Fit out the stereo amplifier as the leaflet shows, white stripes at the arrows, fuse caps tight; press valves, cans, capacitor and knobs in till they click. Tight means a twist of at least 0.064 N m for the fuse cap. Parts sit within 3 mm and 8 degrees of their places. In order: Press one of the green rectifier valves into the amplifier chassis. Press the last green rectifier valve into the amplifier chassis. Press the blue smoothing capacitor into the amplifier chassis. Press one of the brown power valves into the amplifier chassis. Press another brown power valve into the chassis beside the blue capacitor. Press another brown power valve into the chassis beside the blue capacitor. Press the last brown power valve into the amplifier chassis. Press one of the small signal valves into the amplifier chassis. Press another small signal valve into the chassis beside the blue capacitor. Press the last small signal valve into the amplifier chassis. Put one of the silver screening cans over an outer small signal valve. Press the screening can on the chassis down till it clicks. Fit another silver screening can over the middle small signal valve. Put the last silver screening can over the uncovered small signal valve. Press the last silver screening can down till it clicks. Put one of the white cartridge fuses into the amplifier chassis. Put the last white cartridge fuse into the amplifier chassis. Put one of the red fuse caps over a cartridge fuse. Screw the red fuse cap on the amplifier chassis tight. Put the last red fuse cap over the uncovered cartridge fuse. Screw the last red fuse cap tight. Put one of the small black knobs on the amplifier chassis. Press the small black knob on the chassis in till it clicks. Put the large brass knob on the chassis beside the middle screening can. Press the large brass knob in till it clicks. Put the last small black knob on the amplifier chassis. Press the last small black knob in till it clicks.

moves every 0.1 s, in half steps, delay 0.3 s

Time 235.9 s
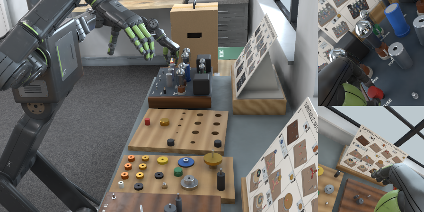C525 R478570486500600499592500461096t515488623i521606624m504606625r487607622l472604602e406564455 L506660721501600500407501537008t515469624i515437626m507455563r490457556l478458551e414592715

Li500493500m500502508r500503505l501503504
Lm499502507r500501505l501501504
Lm499501505r500501505l500501504
Li500501500r500499503
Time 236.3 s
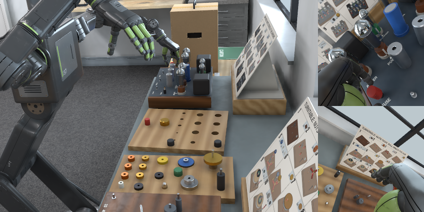C525 R478570486500600499592500461096t515488623i521606624m504606625r487607622l472604602e406564455 L505660721500600500407500537028t515481624i515422625m507455567r490459560l478460554e414592715

Lm500500502r500500502l500500502
L498496499500498500500
L500496497500482500500
L498498499500466500500
